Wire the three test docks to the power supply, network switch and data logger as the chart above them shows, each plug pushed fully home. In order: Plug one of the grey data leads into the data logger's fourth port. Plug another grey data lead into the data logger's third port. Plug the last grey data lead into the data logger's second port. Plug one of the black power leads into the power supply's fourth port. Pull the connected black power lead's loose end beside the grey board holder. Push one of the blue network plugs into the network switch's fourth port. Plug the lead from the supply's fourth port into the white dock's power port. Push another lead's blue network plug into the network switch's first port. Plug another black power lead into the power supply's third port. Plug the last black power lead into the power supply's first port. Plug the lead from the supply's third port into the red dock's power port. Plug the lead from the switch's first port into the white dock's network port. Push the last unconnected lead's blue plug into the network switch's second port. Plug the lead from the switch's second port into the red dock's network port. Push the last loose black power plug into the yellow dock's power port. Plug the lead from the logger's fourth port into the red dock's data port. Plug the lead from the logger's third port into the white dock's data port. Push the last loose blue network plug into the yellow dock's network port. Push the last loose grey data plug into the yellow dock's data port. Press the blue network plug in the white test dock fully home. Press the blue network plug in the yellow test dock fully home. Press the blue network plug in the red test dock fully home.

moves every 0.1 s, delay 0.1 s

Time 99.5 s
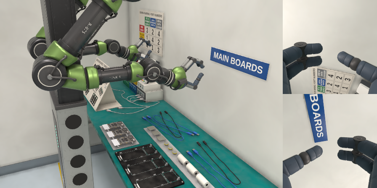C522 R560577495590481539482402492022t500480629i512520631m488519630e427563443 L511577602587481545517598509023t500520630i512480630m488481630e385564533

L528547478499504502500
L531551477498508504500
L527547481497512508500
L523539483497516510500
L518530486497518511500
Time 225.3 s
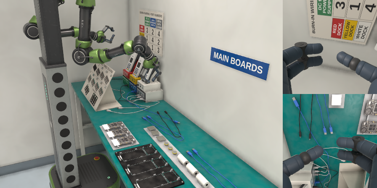C522 R510626599500600500414500449020t500481629i512518631m488519631e415589608 L443577743584481550516598510021t500519629i512481630m488482631e321564667

B505567510
B504563509
B504559508
B504553507
B504547507
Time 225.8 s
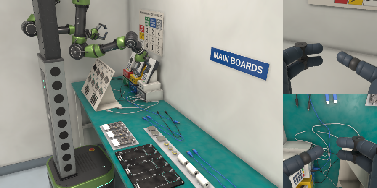C522 R497626633500600500416500446020t500481629i512518631m488519631e402589639 L426577775583481553516598510021t500519629i512481630m488482631e306564695

B503540506
B502533505
B502525504
B501517503
B501509501
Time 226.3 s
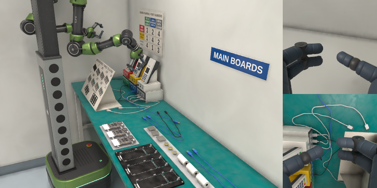C522 R489625651500600500417500444020t500481629i512518631m488519631e394589657 L416577792582481555516598511021t500519629i512481630m488482631e297564711

hold
hold
hold
hold
hold
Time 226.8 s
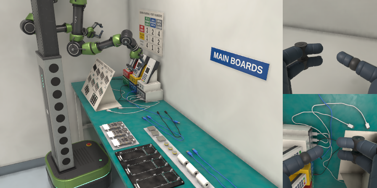C522 R489626652499600500417500444020t500481629i512518631m488519631e393589659 L416577792582481555516598511021t500519629i512481630m488482631e296564713

hold
hold
hold
hold
R501502497
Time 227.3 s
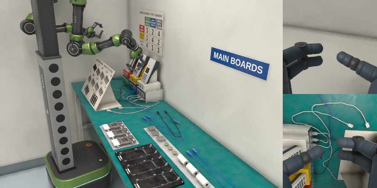C522 R489626652500600500417500444020t500481629i512518631m488519631e393589659 L415577793582481555516598511021t500519629i512481630m488482631e296564713

R503512488
R507523476
R510535464
R513540457
R513544454
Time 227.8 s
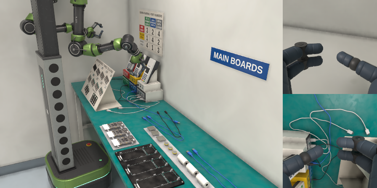C522 R491632646499600500417500444020t500481629i512518631m488519631e395590660 L415577793582481555516598511021t500519629i512481630m488482631e296564713

R513545454
R512545455
R513545455
R512545456
R512546456
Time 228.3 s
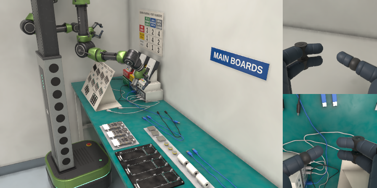C522 R497651627499600501417500444020t500481629i512518631m488519631e407591657 L416577793582481555516598511021t500519629i512481630m488482631e296564713

R511545459
R511543462
R509538469
R506532477
R503521487
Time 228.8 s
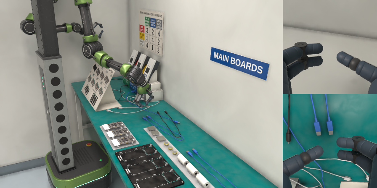C522 R502671609499600501417500444020t500481629i512518631m488519631e421590648 L416577792582481555515598511021t500519629i512481630m488482631e296564713

hold
hold
hold
hold
hold
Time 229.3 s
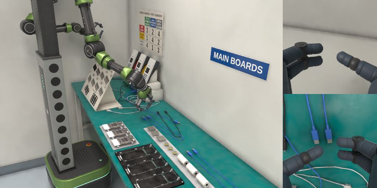C522 R503675606500600500417500444020t500481629i512518631m488519631e424589645 L416577793582481555516598511021t500519629i512481630m488482631e296564713

R501515500500497499500
R502531500500495499500
R502541500
R501539500
R500532501
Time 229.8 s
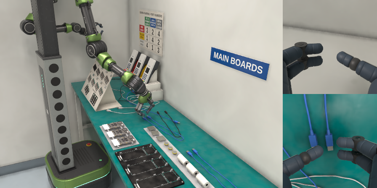C522 R504685606500600500419500441020t500481629i512518631m488519631e428588642 L416577793582481555516598511021t500519629i512481630m488482631e296564713

R499524501
R499514501
hold
Rt500498502
Rt500497502
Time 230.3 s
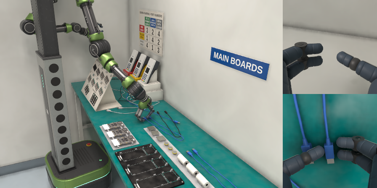C522 R504693606501600500419501441019t500483628i512518631m488519631e434586637 L416577793582481555516598511021t500519629i512481630m488482631e296564713

Rt500496502
Rt500496502
Rt500496503
Rt500498503i500498500m500498500
Rt500503502i500494500m500495500
Rt500504501
Rt500505500i500494499m500495500
Rt500505500i500494499m500495500
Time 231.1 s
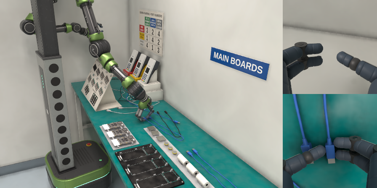C522 R504693606501600500420501441012t500485629i512514631m488515631e434586637 L416577793582481555516598511021t500519629i512481630m488482631e296564713

Rt500501500i500499499m500499500
Rt500502498i500497498m500498498
Rt500503497m500497497
Rm500497498
Rt500504499i500496499
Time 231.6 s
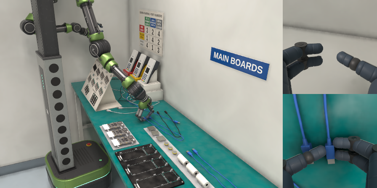C522 R504693606501600500419501441010t500486628i512513631m488514630e434586637 L416577793582481555516598511021t500519629i512481630m488482631e296564713

hold
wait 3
Rt500505497i500495497m500496498
hold
R499499500
R499498500t500505498
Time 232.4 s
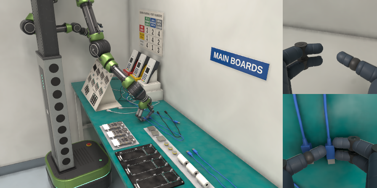C522 R504693607500600500419501441009t500487628i512513631m488514630e434586638 L416577793582481555516598511021t500519629i512481630m488482631e296564713

R499497500
R500495501t500503499i500497499m500497499
R500492501
R499487501
R499482501
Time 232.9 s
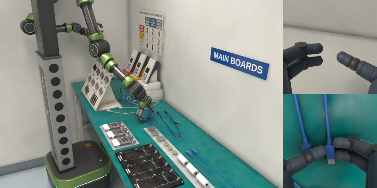C522 R504692606500600500419500441010t500487629i512513631m488514630e433586638 L416577792582481555516598511021t500519629i512481630m488482631e296564713

R499476500
R499473500
R499474501
R499478501
R500486501
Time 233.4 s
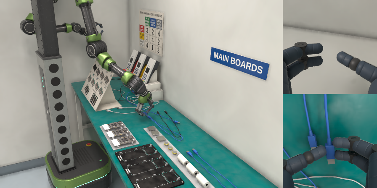C522 R504683606500600500419501441010t500486629i512513631m488514630e428588642 L416577793582481555516598511021t500519629i512481630m488482631e296564713

hold
hold
R500499500
hold
R499499500
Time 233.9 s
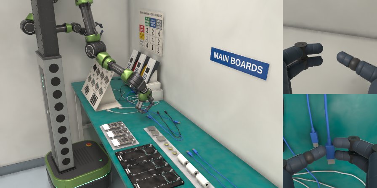C522 R504679607500600500419500441010t500486629i512513631m488514630e426588643 L416577793582481555516598511021t500519629i512481630m488482631e296564713

hold
R500497500500498500500t500504498i500496497
R505483498500491500500i500495497m500496498
R511465496500482500500
R516447493499474500500
R519438492499469500500t500505498
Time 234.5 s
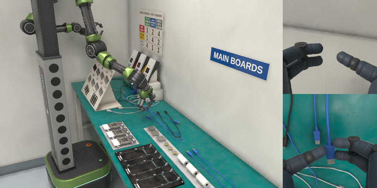C522 R506673606500600500427500431009t500486629i512513631m488513630e427588643 L416577793582481555516598511021t500519629i512481630m488482631e296564713

R520433491496467498500t500506497m500496498
R520432491493468495500i500494497m500495498
R519432491487471489500t500507496
R518432492481475483500
R517433492475475479500
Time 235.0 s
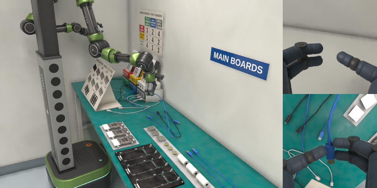C522 R514648602507600493460497408009t500487629i512513631m488513630e433587639 L416577792582481555516598511021t500519629i512481630m488482631e296564713

R517434493471474477500
R517437493468471479500
R516441493466469482500
R515446493465467487500
R514451493464465492500t500505498
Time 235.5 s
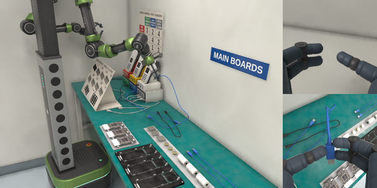C522 R523618598548580464497461408009t500487628i512513631m488513630e426589645 L416577793581481555516598511021t500519629i512481630m488482631e296564713

R512456493463465498500t500504499i500495498m500496498
R511460493463464502500
R510462494464464506500t500504498
R509464494465464509500t500505497
R508466494465465513500t500506497i500495497
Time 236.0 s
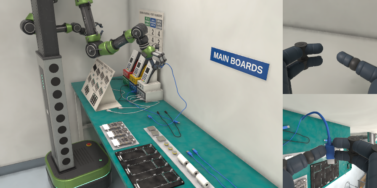C522 R529600594570558459535422449009t500487629i512513631m488513630e426589646 L416577793582481555516598511021t500519629i512481630m488482631e296564713

R508467494465466515500i500494497m500495498
R508468494465466518500t500506496m500495497
R508468495466467520500
R507468495466468522500
R507468495466470523500
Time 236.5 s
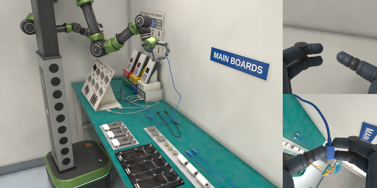C522 R533587592576557468564424516009t500487628i512513631m488513630e434587644 L416577793582481555516598511021t500519629i512481630m488482631e296564713

R508467495465471524500
R508466495465473526500
R509463495465474528500
R510458495465476529500
R512450493467478530500
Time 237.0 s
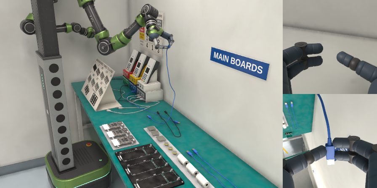C522 R536575589568566467566465567009t500487628i512513631m488513630e445583643 L416577793582481555516598511021t500519629i512481630m488482631e296564713

R513442491471481528500
R513435489480482522500
R513432488490481514500t500505498m500496498
R512431485502477506500t500503499i500495497m500497499
R511431484511471499500
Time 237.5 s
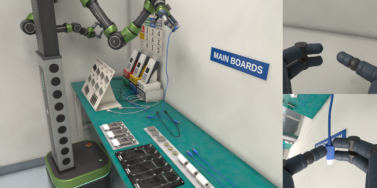C522 R542548585554575461542516589009t500487628i512513631m488513630e462574640 L416577793582481555515598511021t500519629i512481630m488482631e296564713

R508435484513466493500
R506442486510463488500t500505498m500496498
R503454489506465485500i500494497
R501464493503471484500t500506497m500495498
R500477497502481488500
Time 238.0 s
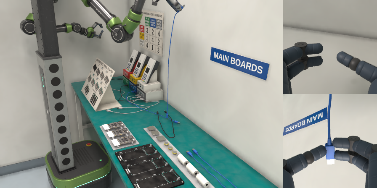C522 R547525580571571502497501600009t500487629i512513631m488513630e470560621 L416577792582481555516598511021t500519629i512481630m488482631e296564713

R499488500501490493500
Rt500505498m500496498
Rt500504498i500495497m500497498
hold
hold
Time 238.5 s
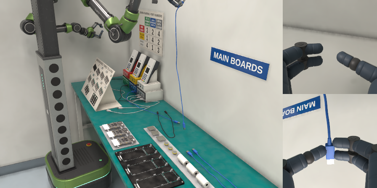C522 R547520579575565512484501599009t500487629i512513631m488513630e467559615 L416577793582481555516598511021t500519629i512481630m488482631e296564713

hold
hold
hold
hold
hold
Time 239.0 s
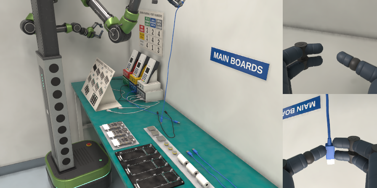C522 R547520579575565512484500599009t500487629i512513631m488513630e467559615 L416577792582481555516598511021t500519629i512481630m488482631e296564713

hold
hold
hold
hold
hold
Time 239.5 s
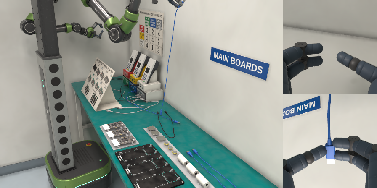C522 R547520579575565512484500599009t500487629i512513631m488513630e467559615 L416577792582481555516598511021t500519629i512481630m488482631e296564713

hold
hold
hold
hold
hold
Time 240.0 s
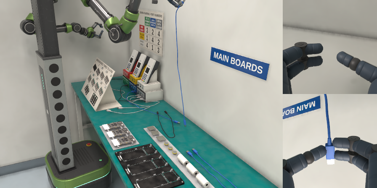C522 R547520579575565512484500599009t500487629i512513631m488513630e467559615 L416577792582481555516598511021t500519629i512481630m488482631e296564713

hold
hold
hold
hold
hold
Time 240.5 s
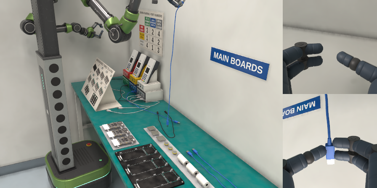C522 R547520579575565512484500599009t500487629i512513631m488513630e467559615 L416577792582481555516598511021t500519629i512481630m488482631e296564713

hold
hold
hold
hold
hold
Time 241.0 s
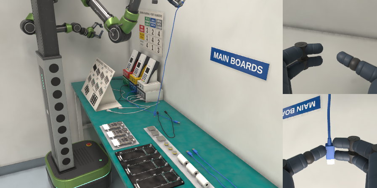C522 R547520579575565512484500599009t500487629i512513631m488513630e467559615 L416577792582481555516598511021t500519629i512481630m488482631e296564713

hold
hold
hold
hold
hold
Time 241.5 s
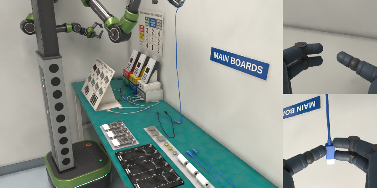C522 R547520579575565512484500599009t500487629i512513631m488513630e467559615 L416577792582481555516598511021t500519629i512481630m488482631e296564713

hold
hold
hold
hold
hold
